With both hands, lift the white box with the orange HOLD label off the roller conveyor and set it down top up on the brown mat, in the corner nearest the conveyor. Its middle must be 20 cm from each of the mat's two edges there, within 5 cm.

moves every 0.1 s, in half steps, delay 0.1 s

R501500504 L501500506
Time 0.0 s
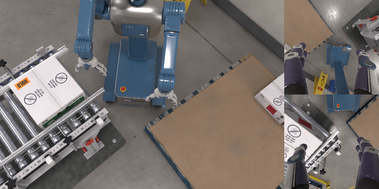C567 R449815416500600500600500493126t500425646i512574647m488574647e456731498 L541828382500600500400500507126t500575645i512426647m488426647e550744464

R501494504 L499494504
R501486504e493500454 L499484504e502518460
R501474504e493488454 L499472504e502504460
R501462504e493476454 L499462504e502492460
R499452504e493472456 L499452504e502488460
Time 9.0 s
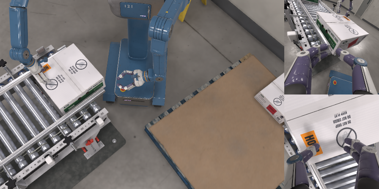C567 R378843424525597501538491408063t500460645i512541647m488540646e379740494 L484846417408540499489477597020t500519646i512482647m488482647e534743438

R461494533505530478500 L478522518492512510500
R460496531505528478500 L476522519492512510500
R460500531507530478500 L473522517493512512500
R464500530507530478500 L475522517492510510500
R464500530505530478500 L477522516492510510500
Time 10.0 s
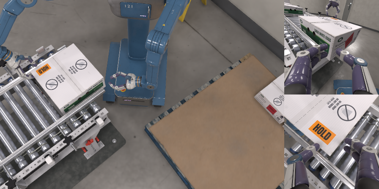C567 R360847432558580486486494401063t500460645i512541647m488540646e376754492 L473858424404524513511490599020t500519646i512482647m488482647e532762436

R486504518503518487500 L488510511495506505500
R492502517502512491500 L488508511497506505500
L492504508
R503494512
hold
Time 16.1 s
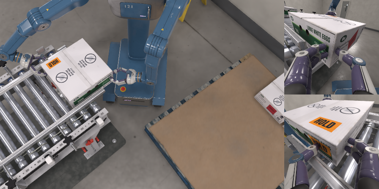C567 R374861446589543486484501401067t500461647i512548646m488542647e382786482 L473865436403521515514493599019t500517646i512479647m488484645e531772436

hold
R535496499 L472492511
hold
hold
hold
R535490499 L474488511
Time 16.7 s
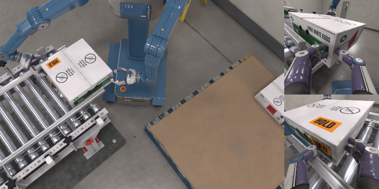C567 R374861446589543486483502401067t500461647i512548646m488542647e382786482 L473865436403521515514493599019t500517646i512479647m488484645e531772436

R535478499e517496477 L474474511e493498504
R535458499e517478477 L472456511e491482504
R537440501e515462478 L474440511e491468504
R540432504e513456478 L479436514e491464504
R540438502e515464478 L479440514e493470504
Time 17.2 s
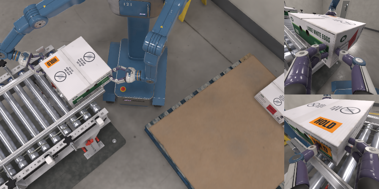C567 R374854446589544486483502401067t500462647i512549646m488542648e382776482 L473857436404522515514492599019t500517646i512479647m488485645e531763436

R537450501e519482477 L476454512e495482503
Re523504478 L473474509e499500502
hold
L476488510
hold
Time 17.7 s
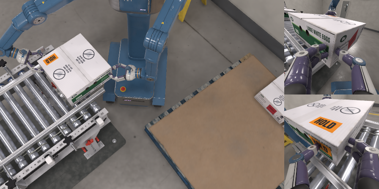C567 R374850446589544486483503401067t500462647i512549646m488542648e382772482 L472853436404522515514492599019t500517646i512479647m488485645e531758436

hold
R540478502 L479478514
R540470504 L481472515
R543462506 L484464517
R544454510 L484458518
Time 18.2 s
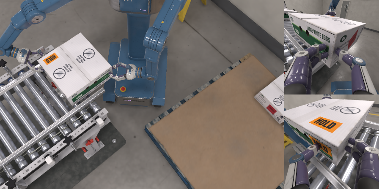C567 R375847446589544486484503401067t500462647i512549646m488542648e381768482 L473850437404522515514492599019t500517646i512479647m488485645e530756436

R547448513 L489452523
R550444518 L492448527
R552446520 L494452526
R552450518 L494460524
R550458516 L489468521
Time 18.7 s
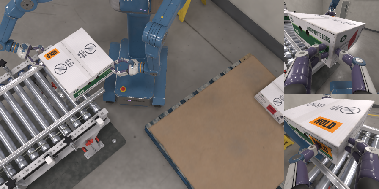C567 R378839450589544486484503401067t500462647i512549646m488543648e375753492 L477842441404522515514492599019t500517646i512479647m488485644e529747437

R547466513 L486474518
R542472510 L481480515
hold
L478488510
hold
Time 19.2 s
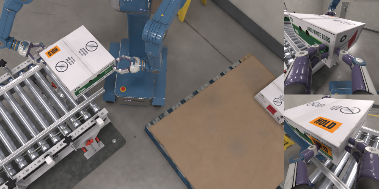C567 R380837451589544486484503401067t500462647i512549646m488543648e374751497 L478840442404522515514492599019t500517646i512479647m488485644e529745437

R538480505
R541478500 L485488506
R546478494 L492486500
R552476487 L500484492
R559474481 L507484488
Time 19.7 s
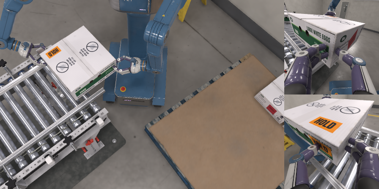C567 R381837449589544487484503401067t500462647i512549646m488543648e374751496 L480839441404522516514492599019t500517646i512479647m488485644e531745436

R566472475 L514482482499500504500
R573470471499496494500 L519480479
R578470466 L525480475499500502500
R581470463 L530480472497498503500
R585470462499498496500 L533478469
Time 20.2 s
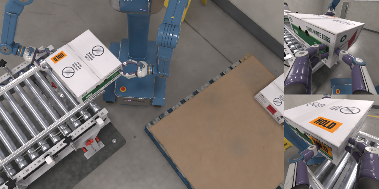C567 R392835439589544488485503401067t500462647i512549646m488543648e376746490 L491837432403522514512492599019t500517646i512479647m488485644e546743432

R586468464499496496500 L534478471499500502500
R586468464 L536478472499500502500
R586470464499496494500 L535478475499498502500
R584470464 L535478475
R584470466499496496500 L534478473499498502500
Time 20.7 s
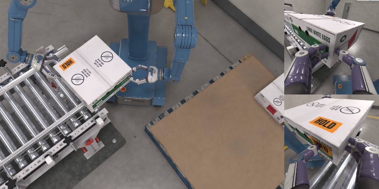C567 R406832427589544490488503401067t500462647i512549646m488543648e381742480 L505835422403522512510492599019t500517646i512479647m488485644e564741430

R584470464499496496500 L533476475
R582470465 L533476477499498502500
R584472466499496494500 L533476477499498502500
R584472466499496494500 L533478477499498502500
R584472466499496496500 L534478479499498502500
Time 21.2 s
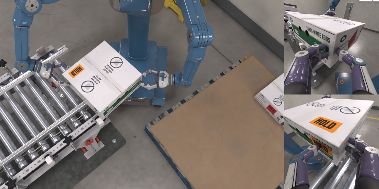C567 R420830415590544493491503400067t500462647i512549646m488543648e389738468 L519832413403522509507492599019t500517646i512479647m488485644e579739432

R585472468499496496500 L534476481499498502500
R586472472499496494500 L535476485499498502500
R586472474499496494500 L536474487499498502500
R589472475499494496500 L538474488499496502500
R590472479 L539472492
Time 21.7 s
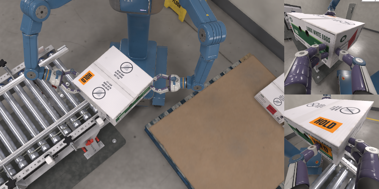C567 R435827404590544497495503400067t500462647i512549646m488543648e400735458 L534830406402522505503492600019t500517646i512479647m488485644e592739435

R587472484499496496500 L536474497499498502500
R580472488499496496500 L529474501499498502500
R570474492499496494500 L521476503499498502500
R562476499 L512476505
R554480503499498496500 L503478505499500502500
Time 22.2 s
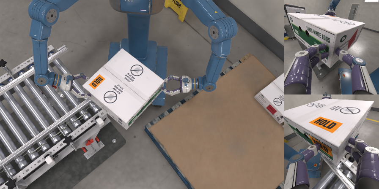C567 R448825398590544499498502400067t500462647i512549646m488543648e410733452 L546828404402522502500493600019t500517646i512478647m488485644e602739440

R547480505499498496500 L496480507
R537482509 L486482510
L480482511
R526484514
hold
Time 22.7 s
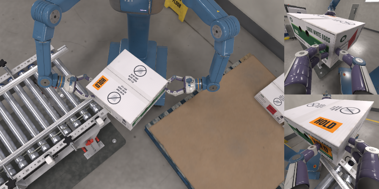C567 R450824397590544500499502400067t500462647i512549646m488543648e412733451 L549827403402522501499493600019t500517646i512478647m488485644e604739441

hold
R534482510 L484482510500500502500
R543480506499498496500 L490480509
R552478503 L500478508499500502500
R560478501499496496500 L508478506499500502500
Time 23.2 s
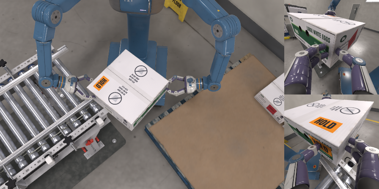C567 R453824395590544500499502400067t500462647i512549646m488543648e414732450 L552827403402522500498493600019t500517646i512478647m488485644e606739442

R570476499 L518476506499498502500
R577476495499496496500 L524474506499498502500
R584474491499494496500 L533470506500498502500
R589472492499494496500 L536470505500496502500
R593470491499494496500 L540468504499496502500
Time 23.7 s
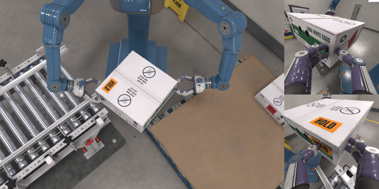C567 R466821390590544504503502400067t500462647i512549646m488543648e425731445 L564825401403522496494492600019t500517646i512479647m488485644e614739448

R593470493499494496500 L541468508499496502500
R594472495499494494500 L540468511499496502500
R592472497499494494500 L540468512499496502500
R593470499499494496500 L538466513499498502500
R593470499499494496500 L539466515499498502500
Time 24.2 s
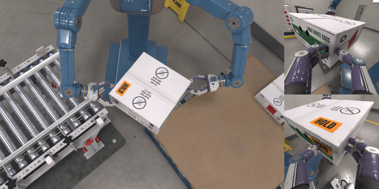C567 R484818386589544509508503400067t500462647i512549646m488543648e438731441 L581822401403523491489493599019t500517646i512478647m488485644e623741456

R594470503499494494500 L540466519499496502500
R593472507499494494500 L538468521499496502500
R594470511499492496500 L539464525499496502500
R594468513499492496500 L540464527499496502500
R593468516499494494500 L538464527499496502500
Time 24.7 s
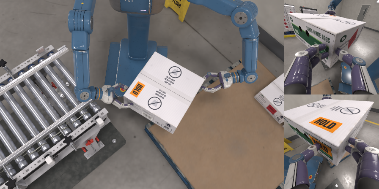C567 R500816383589544514514503401067t500462647i512549646m488543648e449732440 L597819404404523486484493598018t500517646i512478647m488486644e629742463

R593468518499494494500 L538464529499496502500
R593470518497492495500 L537462530499498504500
R594470520499492496500 L537462530499496504500
R594470521499492496500 L535464530499496502500
R591472524499492494500 L533462531497496503500
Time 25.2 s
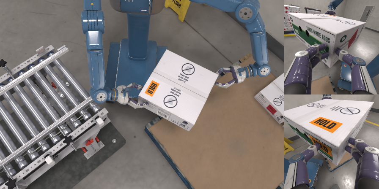C567 R520812383588544519519504402067t500462647i512549646m488543648e464733441 L615816409405523480478492597018t500517646i512478647m488486644e636746474

R587472527499494494500 L528462530497498503500
R580472529500494494500 L521464528499498502500
R571472527499494494500 L512466524499498502500
R560476526499494494500 L503468522
R552476526 L494468516497500503500
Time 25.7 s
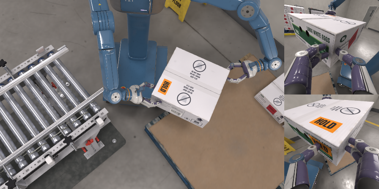C567 R534810384587544523523504403067t500462647i512549646m488543648e472736442 L628813414405523477474492596018t500517646i512478647m488486644e638749478

R542478528501496496500 L485470514
R532480529 L476472510
hold
hold
hold
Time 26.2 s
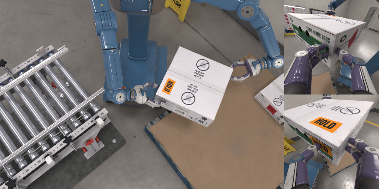C567 R537809384587544524524504403067t500462647i512549646m488543648e473736442 L631812415406523476473492596019t500517646i512478647m488486644e638749478

hold
R522488531 L467478506
R522494531e498564490 L467484506e478506454
R522502529e498574490 L467492506e478514456
R521508528e498580490 L466500505e478522456
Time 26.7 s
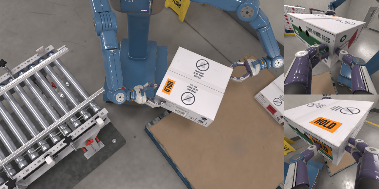C567 R537811384587544524524504403067t500462647i512549646m488543648e473738442 L631814415406523476474492596019t500517646i512478647m488486644e638751478

R523514527e498586490 L468506504e478528456
R523518527499498494500e498592490 L468512504e478534456
R523524527e498596490 L468518504e478540456
R523528527e498602490 L466524505e478544454
R523532525e498606490 L466528505e475548451
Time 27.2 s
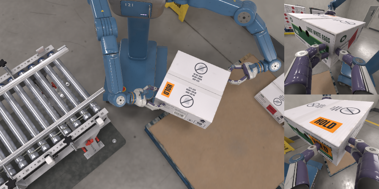C567 R537822384587543523524504403067t500462647i512549646m488543648e473748442 L631824415406523476473492596019t500517646i512478647m488486644e638761477

R523532525e498606490 L466530505e475548451
R523528525e498600492 L466524505e478546456
R523524525e500598492 L468520502e479544458
R523522525497498495500e500598492 L468518502e479542460
R523522525e500598492 L466520505e479544460
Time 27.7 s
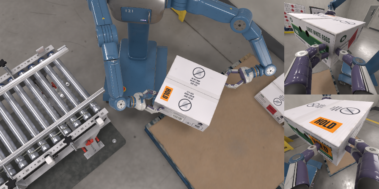C567 R537834384587544524525503403067t500462647i512549646m488543648e473761442 L631837415406523476473492596019t500518646i512478647m488486644e637773476

R524522523e500596492 L468520502e479542460
R524520523e500596492 L468518502e480542462
R522524523e500596492 L468520502e480542462
R523524525e500598492 L468522502e479544460
R523524525e500596492 L468520502e480544462
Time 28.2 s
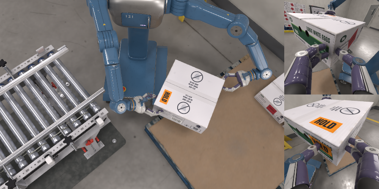C567 R537845384587544523525503403067t500462647i512549646m488543648e473773441 L631848415406523476473492596019t500518646i512478647m488486644e637784476

R524524523e500596494 L468522502e480544464
R524526523e500598494 L468524502e480546462
R525526525e500596494 L468522502e480544462
R522526523e500596494 L468522502e480544462
R522524523e500594494 L468520502e480542464
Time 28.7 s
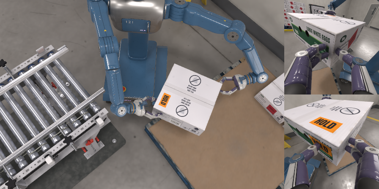C567 R537857384587544523525503403067t500462647i512549646m488543648e473785441 L631860416406523476473492596019t500518646i512478647m488486644e637796476

R522524523e500594494 L468520502e480544464
R524522523e500592494 L468522502e480544464
R524524523e500592494 L468522502e480544464
R524522523e500592494 L467520500e483542465
R524522523e500592494 L469520500e483542465
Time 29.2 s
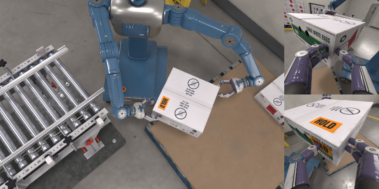C567 R537869384587544523525503403067t500462647i512550646m488543648e473797441 L631872416406523476473492596019t500518646i512478647m488486644e637808476

R524526523e502594493 L468524502e480546464
R524524523e502592493 L468522502e483544465
R524524521e500592494 L467522500e483544465
R524524521e502590493 L469522500e483544465
R524528523e502592493 L469524500e480546464
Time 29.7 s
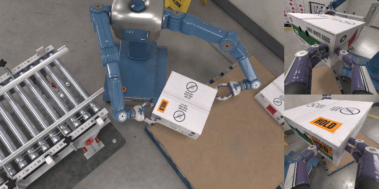C567 R537880384587543523525503403067t500462647i512550646m488543648e473809441 L631883416406523476473492596019t500518646i512478647m488486644e637820475

R524528523e503592495 L467524500e483546465
R524526521e503590495 L467524500e483544465
R524522521e503588495 L467522500e483542467
R524524521e503588495 L469522500e483544465
R524524523e503588495 L469522500e483542467
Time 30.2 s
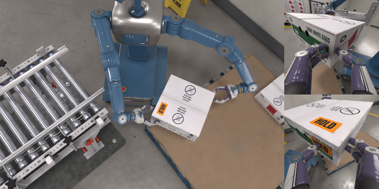C567 R537892384587543523525503403067t500462647i512550646m488543648e472821441 L631895416406523476473492596019t500518646i512478647m488486644e637831475

R524526523e503588495 L469522500e483542467
R524522521e503586495 L468522498e483542467
R524524521e503588495 L467524498e483544467
R523520519e503584495 L467520498e484540471
R524518521e503580495 L469514500e487536474
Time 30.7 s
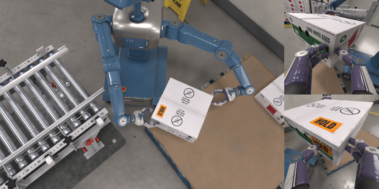C567 R537904384587543523525503403067t500462647i512550646m488543648e472832441 L630907416406523476473492596019t500518646i512478647m488486644e637843475

R524508521e505572497 L469506500e488530476
R524502521e505566497 L469500500e487522474
R523494519 L468492498e484514469
R524490521 L468484498
hold
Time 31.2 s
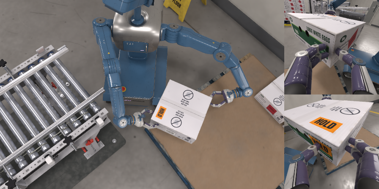C567 R537908384587543523525503403067t500462647i512550646m488543648e472837441 L630912416406523476473492596019t500518646i512478647m488486644e637848476

hold
L469480500
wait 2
L469480500
R523488519e503550495 L469484500e484504471
R523496519e503558495 L469492500e484512471
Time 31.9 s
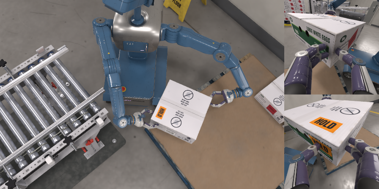C567 R537909384587543523525503403067t500462647i512550646m488543648e472838441 L630912416406523476473492596019t500518646i512478647m488486644e637849476

R524504521e503564495 L468500498e484520471
R525508518e505568495 L468506498e484526469
R525514518e505574495 L469512500e484532469
R524520521e503580495 L469518500e484536469
R524528521e503586495 L468526498e483542467
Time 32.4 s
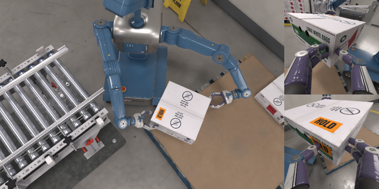C567 R537915384587543523525503403067t500462647i512550646m488543648e472846441 L630919416406523476473492596019t500518646i512478647m488486644e637857476

R523534519e503592495 L468532498e482548463
R525536518e503594495 L470532497e480550462
R525532518e503590495 L468530498e483548465
R525528518e503586495 L468526498e484546469
R523526519e503584497 L468524498e484542471
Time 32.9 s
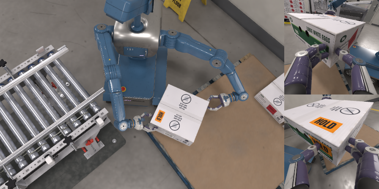C567 R537929384587543523525503403067t500462647i512550646m488543648e472859441 L630932416406523476473492596019t500518646i512478647m488486644e636869474

R523524519e505582497 L468522496e484542471
R523524519e505582497 L470522495e484542471
R525526518e505584497 L470524495e484544471
R525528518e505584497 L470526497e484544471
R525526516e505582497 L468524496e485542473
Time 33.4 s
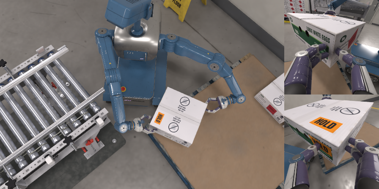C567 R537940384587543523525503403067t500462647i512550646m488543648e472871441 L630943416406523476473492596019t500518646i512478647m488486644e636881474

R523526517e505582497 L468524496e485542473
R525524518e505580497 L470522495e487542474
R525526518e505580497 L470524495e485542475
R525524518e505580497 L470524495e487544474
R525528516e505582497 L470526495e487544474
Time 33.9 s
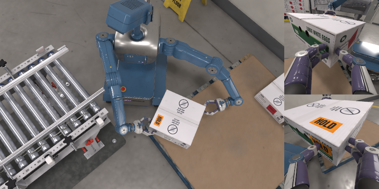C567 R537952384587543523525503403067t500462647i512550646m488543648e472883441 L630955416406523476473492596019t500518646i512478647m488486644e636893474

R525528516e505584497 L470528495e485546473
R525528516e505582497 L470528495e487544474
R525526516e506578499 L470526495e487542474
R525524516e506578499 L470522495e488542476
R525526516e506580499 L470526495e488544476
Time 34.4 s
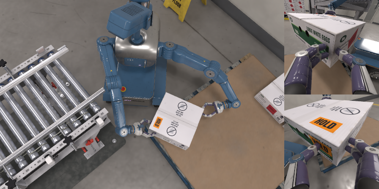C567 R536963384587543523525503403067t500462647i512550646m488543648e472893441 L630966416406523476473492596019t500518646i512478647m488486644e636902474

R527526516e506580499 L470526495e488544476
R527530516e508580498 L470528495e487546474
R527526516e508578498 L472524495e488542476
R524526514e508576498 L469526493e488542476
R524524514e508574498 L469524493e488542476
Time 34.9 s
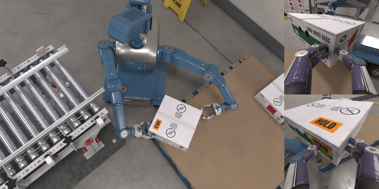C567 R537976385587543524525503403067t500462647i512550646m488543648e472907441 L630979416406523476473492596019t500518646i512478647m488486644e636917473

R524526514e508576498 L469526493e488544476
R526526514e508576498 L472526495e488544476
R526524514e508576498 L472526495e488544476
R527522516499500496500e508570498 L471522493e489540480
R527526516e508574498 L471526493e488544478
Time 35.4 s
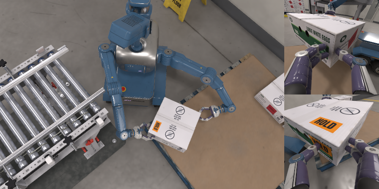C567 R536988384587543523525503403067t500462647i512550647m488543648e472919441 L630991416406523476473492596019t500518646i512478647m488486644e636929473

R526528514e508576498 L471526493e488544478
R526530514e508580498 L471528493e488544478
R526526514e508576498 L471526493e489542480
R526524514e508574498 L471526493e489544480
R526524514e508572500 L471524493e491542482
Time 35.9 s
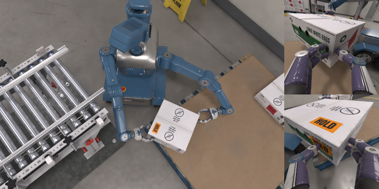C567 R536999385587544523524503403067t500462647i512550647m488543648e472931441 L630999416406523476473492596019t500518646i512478647m488486644e636941473

R526518512e508566500 L471518493e493536487
R526510514e508560500 L471510493e493530489
R526502514 L471504493e492520485
R526496514 L471498493e489512482
R526490512
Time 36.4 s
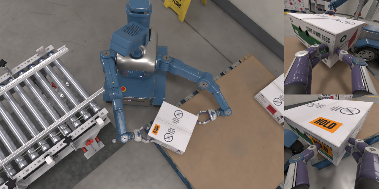C567 R536999385587544523524503403067t500462647i512550647m488543648e472938441 L630999416406523476473492596019t500518646i512478647m488486644e636948474

R526486512
L471482493
hold
hold
hold
R526488514 L471488493
